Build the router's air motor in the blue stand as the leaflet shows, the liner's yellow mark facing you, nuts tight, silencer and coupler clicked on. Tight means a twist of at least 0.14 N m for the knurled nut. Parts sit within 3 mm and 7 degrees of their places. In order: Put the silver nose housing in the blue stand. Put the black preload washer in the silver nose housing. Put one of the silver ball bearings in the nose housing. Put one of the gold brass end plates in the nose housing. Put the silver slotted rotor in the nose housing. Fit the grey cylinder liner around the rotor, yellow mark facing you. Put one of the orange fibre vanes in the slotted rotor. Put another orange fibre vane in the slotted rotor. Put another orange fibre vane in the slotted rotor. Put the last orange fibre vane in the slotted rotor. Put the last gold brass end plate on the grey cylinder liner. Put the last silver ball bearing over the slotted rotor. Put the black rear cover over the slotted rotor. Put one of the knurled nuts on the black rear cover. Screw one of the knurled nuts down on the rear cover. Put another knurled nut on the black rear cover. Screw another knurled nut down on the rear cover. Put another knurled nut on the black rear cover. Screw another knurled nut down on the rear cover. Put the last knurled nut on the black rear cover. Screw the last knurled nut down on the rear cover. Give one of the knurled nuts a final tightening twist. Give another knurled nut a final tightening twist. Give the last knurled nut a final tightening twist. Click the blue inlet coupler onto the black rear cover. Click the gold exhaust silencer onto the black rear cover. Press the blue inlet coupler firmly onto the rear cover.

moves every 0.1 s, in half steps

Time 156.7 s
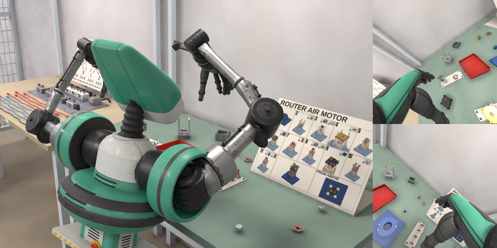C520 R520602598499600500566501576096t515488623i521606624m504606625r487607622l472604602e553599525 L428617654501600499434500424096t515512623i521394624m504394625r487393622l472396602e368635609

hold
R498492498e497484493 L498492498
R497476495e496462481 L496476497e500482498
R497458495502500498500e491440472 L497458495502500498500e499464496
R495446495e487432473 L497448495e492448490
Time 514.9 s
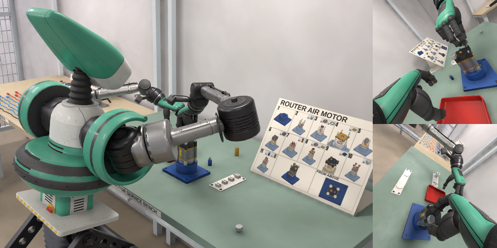C520 R499641600501600500453500588028t515525624i524569625m507568625r490540566l479539559e532591498 L493653647532594487414535538068t515495625i524412625m506412625r490460566l478461560e377623646

R502502500498398502500
R500500502500396502500e493534576
R500500502497394504500
R498502500497394504500
R496506499498396502500e465512597
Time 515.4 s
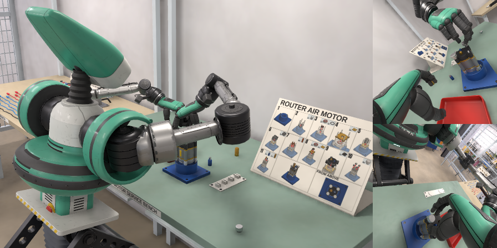C520 R499641600500600501400500510028t515525624i524569625m507568625r490540566l478539560e530600518 L493653647532594487414535538068t515495625i524412625m506412625r490460566l478461560e377622645

R498506502498396502500
R498504502496404499500
R498504500496442499500e470500549
R498500500
hold
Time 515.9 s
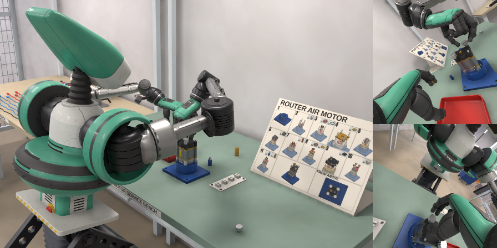C520 R498643600500600500415500448028t515525624i524569625m507568625r490540566l478539559e522601534 L493653647532594486414535538068t515495625i524412625m506412625r490460566l478461560e377623646

hold
hold
hold
hold
Ri500501500
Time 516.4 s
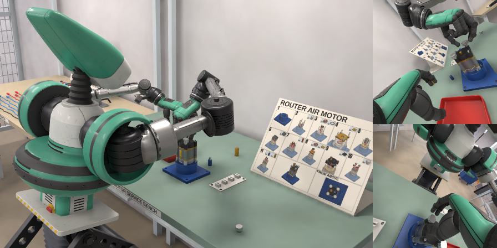C520 R498643600500600500415500448028t515525624i524569625m507568625r490540566l478539559e521600534 L493653647532594486414535538068t515495625i524412625m506412625r490460566l478461560e377622646

R498500500t500505500i500495500m500495500
R498502502t500509500i500490500
Rt500504500i500491500m500495500
Rt500503500i500496500m500495500
Rt501503499i499499499m500498499
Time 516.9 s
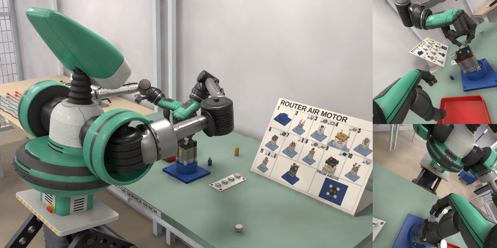C520 R498643600500600500415500448017t515530624i524562626m507562625r490540566l478539560e521601535 L493653647532594486414535538068t515495625i524412625m506412625r490460566l478461560e377622646

R500500500500506500500t501511497i499496498m499496498r500500497l501501498
R500500498500544500500t502518494i499492497m499494496
R500500498502584498500t501512496i499494498m500496498r500500497l501500497e540496430
R501500496502600498500t502512496i499494498r500500497l500500497
R501500496502604500500t503513496i498492498m500496499r500500497e539490404
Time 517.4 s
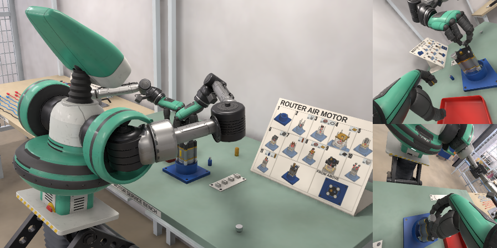C520 R499643600501600500400501506014t513532623i524562625m506561624r490540562l479539556e528600523 L493653647532594487414535538068t515495625i524412625m506412625r490460566l478461560e377622645

R499500496502606500500t503515495m500495498r500500497l500500498
R498500498502606500500t504516495i498492498m500494498r500500497l501501498e523480405
R498500498502606500500l501501498
R498500498502604500500i499492497r500501497l500501498e501452431
R498498498502596500500e488430449
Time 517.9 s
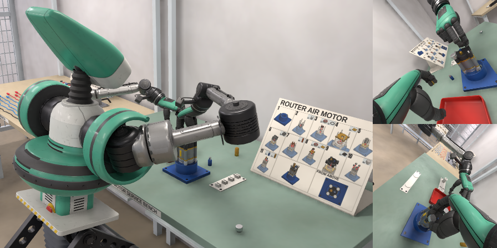C520 R499643600500600500450500587013t513533623i524561625m507561624r490541558l479541553e533593500 L493652647532594487414535538068t515495625i524412625m506412625r490460566l478461560e377622645

R498498500502588500500
R498500500500586498500t505516495m499494498r499501499l500501499
R498498500500584498500
R498500500500586498500
R498500500500594498500r500501499l500500499
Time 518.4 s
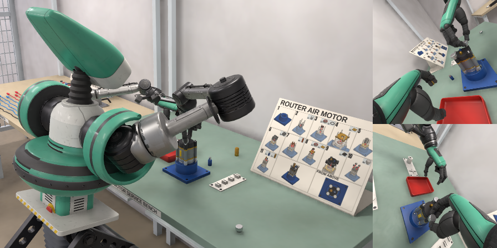C520 R498643600499600500528501596013t514533623i524561625m506560624r490542557l478542552e527576498 L493653647532594486414535538068t515495625i524412625m506412625r490460566l478461560e377622645

R500498500500602498500
R500500502501606496500e454452581
R500500502499606496500
R500498500498606498500e446474591
R502498502498606498500
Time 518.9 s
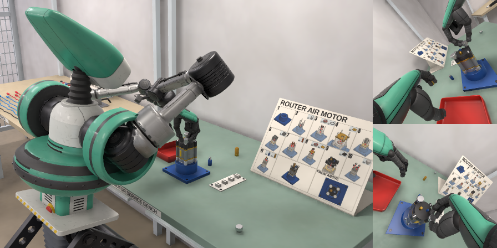C520 R498643599499600500596501529013t514533624i524561625m506560624r490542556l478541551e515566519 L493653647532594487414535538068t515495625i524412625m506412625r490460566l478461560e377622645

R502498502499606496500e447498585
R500500500499606496500
R500500500498606498500e458520569
R500498500498598498500
R500498500498560498500
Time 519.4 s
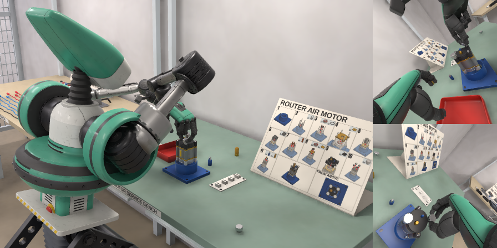C520 R497644600500600500581500441013t514533624i524561625m506560624r490542556l478541551e504570538 L493653647532594486414535538068t515495625i524412625m506412625r490460566l478461560e377623646

R500498500500522500500i498491497m500495498r500501500
R500498498500504500500
hold
R500498500t503512496i498493498m500497499
Rt501504499i499498500m500499500
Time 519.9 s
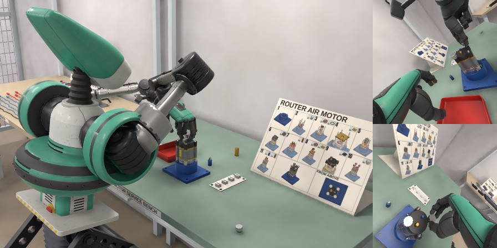C520 R497643600500600500578500438013t514533624i524562625m506561625r490543556l478541551e503571539 L493653647532594486414535538068t515495625i524412625m506412625r490460566l478461560e377622646

R500496498t500499500i500501500m500501500
Rt500499500m500501500
R500496500500494500500t500499500i500502500m500502500
R500492500500456500500t500498500i500502500m500503500
R502490498500416502500t500496500i500504500m500505500r500499501l500499501e521472453
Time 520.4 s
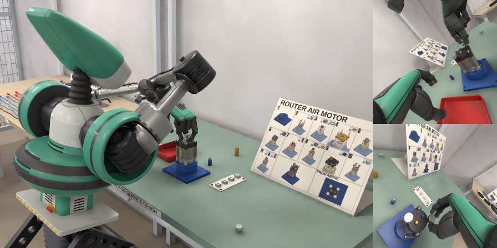C520 R498642600500600500591500458019t514530624i524564625m506564625r490543556l478541551e504569537 L493653647532594486414535538068t515495625i524412625m506412625r490460566l478461560e377623646

R503492496500400502500t501495500i500504500m500505500r500499502e533472435
R500496498500396502500r500497504l501498505e540482428
R500500500500396502500i500502500m500502500r500498506l501499504
R500500500502396500500r500500504
R500500500502396502500r500500503l500500502e554520411
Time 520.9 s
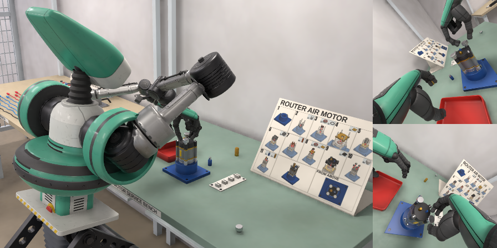C520 R498642600500600500585500552028t515525624i524569625m506568625r490541562l478540556e516566518 L493653647532594486414535538068t515495625i524412625m506412625r490460566l478461560e377622645

R500500498500396502500m500501500r500500502
R500498498500396502500r500500502l500500502e547540415
R498500500502398502500r500500502
R500500500502404502500r500500502l501500502
R502500500499412504500
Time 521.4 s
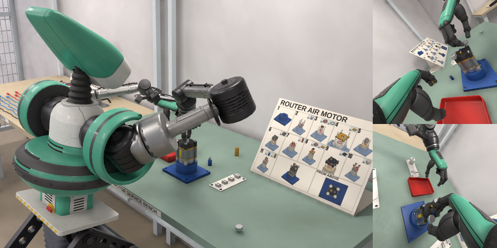C520 R498641599501600499507501600029t515525624i524569625m506569625r490540565l479539558e527577498 L493653647532594486414535538068t515495625i524412625m506412625r490460566l478461560e377622645

R502500502499416504500
R502500502501414504500l500500501
R502502500499412504500
R502502498500406502500
R500500500500398502500
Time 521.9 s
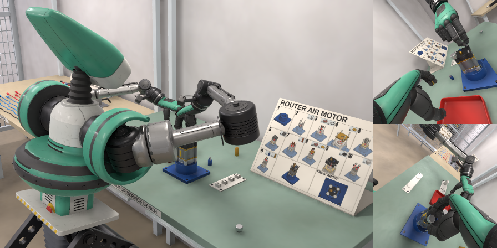C520 R499641600501600500430501571029t515525624i524569625m506569625r490540566l479539559e533593500 L493653647532594487414534538068t515495625i524412625m506412625r490460566l478461560e377622645

R500500502497394504500e493536576
R498500502497394504500
R498502502498394502500
R498504502498396502500e463508595
R496506501498396502500
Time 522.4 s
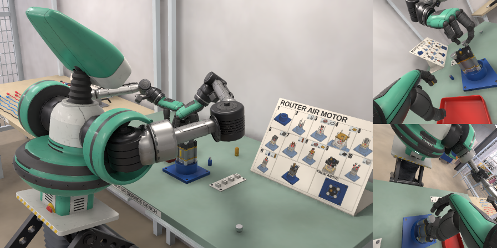C520 R499642600500600501402500481029t515525624i524569625m506569625r490540566l479539559e528600523 L493653647532594487414534538068t515495625i524412625m506412625r490460566l478461560e377622645

R496504501498404500500
R498504500496442499500
hold
R500500498
hold
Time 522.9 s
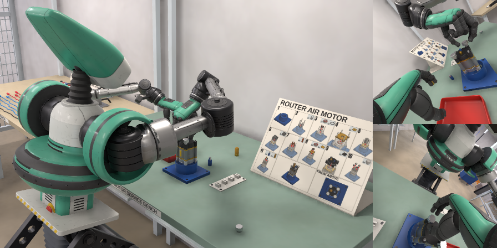C520 R498643600500600500415500448029t515525624i524569625m506569625r490540566l479539559e521601535 L493653647532594486414535538068t515495625i524412625m506412625r490460566l478461560e377622645

R498498500500500500500
Rt500499500
R500500500t500504500i500494500m500495500
R500504500t500509500i500491500m500490500
Rt500504500i499498500m500499500
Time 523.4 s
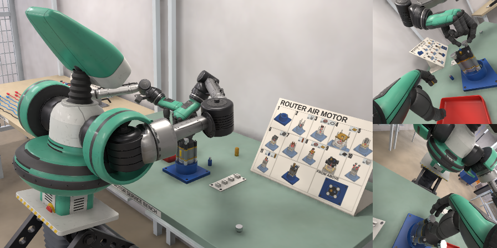C520 R498643600500600500415500448018t515530624i524562625m506563625r490540566l479539559e521601535 L493653647532594486414535538068t515495625i524412625m506412625r490460566l478461560e377622645

Rt500499500i500499500m501500500
Rm500497500
Rt501507499i500495499m500495499l500500499
R500500498500528500500t501515497i499492498m500492498r500500497l500500497e514494478
R502500498500570498500t500499500i500498500m500499500r500500501l500500501
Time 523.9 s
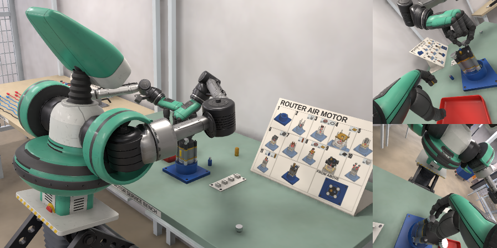C520 R498643600500600500408500462014t514531624i524561625m506559624r490540564l478539558e522601533 L493653647532594486414535538068t515495625i524412625m506412625r490460566l478461560e377622645

R503500496500596498500t501504499i499498500m500499500r500500501l500500501e544500419
R501500496502604500500t503511497i499494498m500495498r500500499l501500499
R503500496502606500500t503519494i498491497m500492496r500500497e535488403
R501500496502606500500
R500500498502606500500t503518494i498491497m499490496r500500497l501500498e515470411
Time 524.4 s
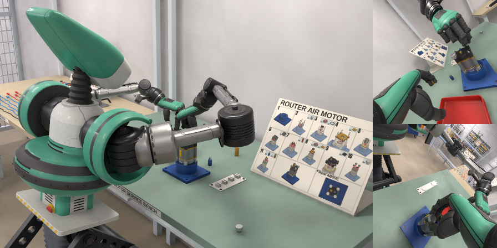C520 R499643600501600499416501555013t514532624i524560625m507560624r490540563l479539557e532598509 L493653647532594486414535538068t515495625i524412625m506412625r490460566l478461560e377622645

R500498498502606500500r500500497l501500498
R498498498502602500500l500500498e493442442
R498498498502592500500r500500497l500500498e483428462
R498498498502586498500
R498498498500584498500r500501497l500501498
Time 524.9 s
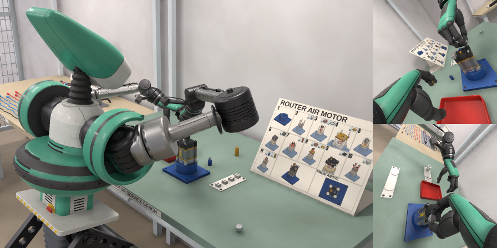C520 R499643600500600500489500599013t514532624i523561625m506559625r490540559l479539554e530583496 L493653647532594486414535538068t515495625i524412625m506412625r490460566l478461560e377623645

R498498498500584498500
R498498498500590498500
R498498500500600498500t504517495r499501498l500501498
R498498500500606498500
R500498500501606496500e453462587
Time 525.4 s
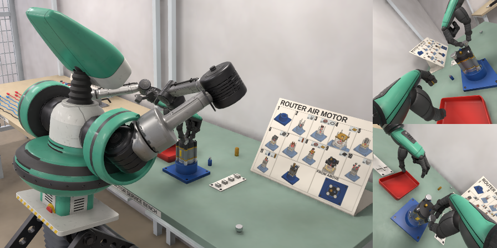C520 R498643600499600500571501570013t515532624i523561625m506559625r490542556l478541551e522570507 L493653647532594486414534538068t515495625i524412625m506412625r490460566l478461560e377622645

R500498500501606496500t503517494r500502499l500501500
R500498500498606498500e446482591
R500498500498606498500
R498498500498606498500e450504580
R498498502498606498500
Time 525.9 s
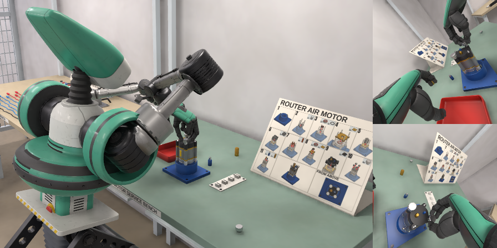C520 R498644600499600500598501478013t515532624i523561625m506559625r490543556l478542551e509567530 L493653647532594486414535538068t515495625i524412625m506412625r490460566l478461560e377622645

R498498502498604498500
R498498502498578498500
R498498500500536498500
hold
hold
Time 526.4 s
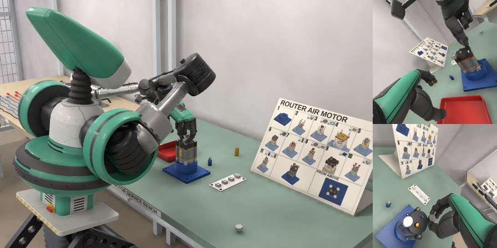C520 R498644600500600500578500438013t516532624i523561625m506559625r490543556l478542551e504571539 L493653647532594486414535538068t515495625i524412625m506412625r490460566l478461560e377622645

Rt501517495
Rt500514496i499492498m500492497
R498496502t500511497i499494498m500494497
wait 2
Rt500510497
Rt500509497i499494498m500494497
Rt500504499i500498499m500497499
R498496500t500499500i500501500m500501500
R498494500t500499500i500501500
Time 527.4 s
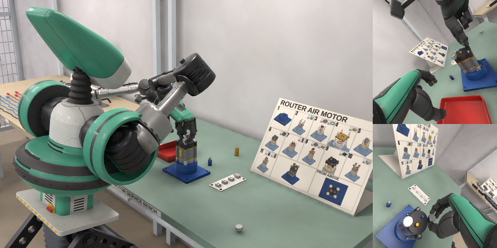C520 R497643600500600500578500438015t515531624i524562625m506561625r490543556l478542551e504571539 L493653647532594486414535538068t515495625i524412625m506412625r490460566l478461560e377622645

R500494500500498500500t500498500i500501500m500502500
R500494500500464500500t500497500i500502500e503482482
R502492500500422502500t500495500i500504500m500505500
R502490498500402502500i500505500m500507499r500499502l500500503
R503496496500398500500r500498506l501498505e538482430
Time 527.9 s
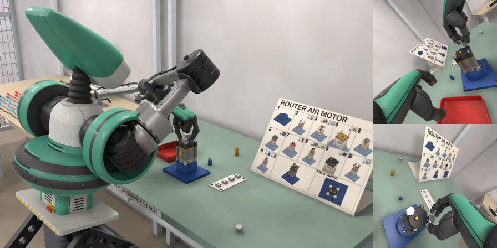C520 R498642600499600500598501481025t515526624i524567625m506566625r490543556l478542552e508567532 L493653647532594486414535538068t515495625i524412625m506412625r490460566l478461560e377622645

R500498498500396500500m500503500r500498504l501497506
R500500498500396502500r500498506l500499503e549504418
R500500500500396502500r500499505l500500502
R500500498500396502500l500500502e552528410
R500500498502396502500l501499503
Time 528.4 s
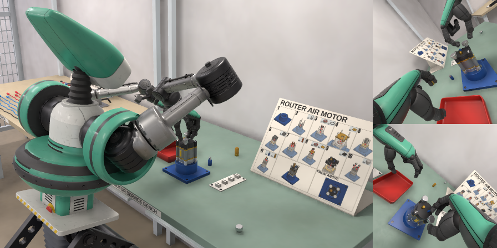C520 R498641600500600499569501572029t515525624i524569626m506569625r490540565l478540558e521569509 L493653647532594486414535538068t515495625i524412625m506412625r490460566l478461560e377622645

R500500500502396502500r500500501
R500500500502402502500r500500501e534550441
R500500500500412502500
R502500500500416502500
R502500500499416504500e527574495
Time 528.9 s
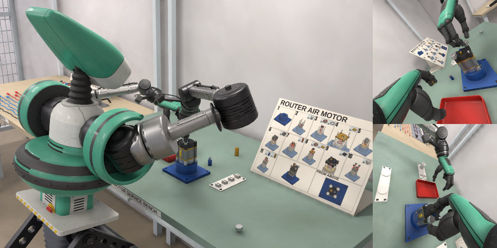C520 R498641600502600500487501599029t515525624i524569626m506569625r490540566l479539560e530582496 L493653647532594486414535538068t515495625i524412625m506412625r490460566l478461560e377622645

R502500500499416504500e526590515 Le500500500
R502502500499410504500
R502502500497402504500
R500502502498396502500
R498500502500394502500e485528589
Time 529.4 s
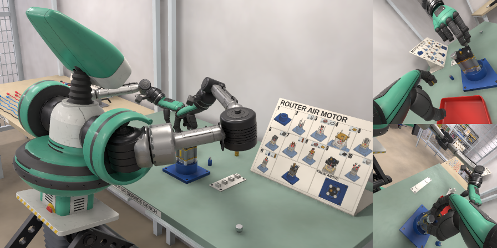C520 R499641600501600500415501553029t515525624i524569626m506569625r490540566l479539560e533600508 L493653647532594487414534538068t515495625i524412625m506412625r490460566l478461560e377622645

R498500502497394504500
R498502500498394502500e465506597
R496504501498396502500e455490595
R496506501496398499500
R496504499496430499500
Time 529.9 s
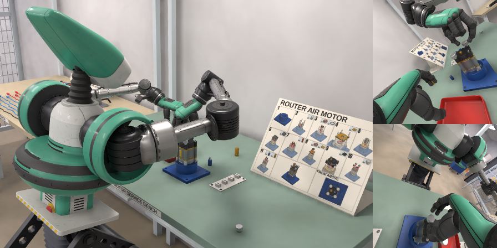C520 R498642600500600501409500458029t515525624i524569626m506569625r490540566l479539560e523602532 L493653647532594487414535538068t515495625i524412625m506412625r490460566l478461560e377622645

R498502500496472499500
hold
hold
hold
hold
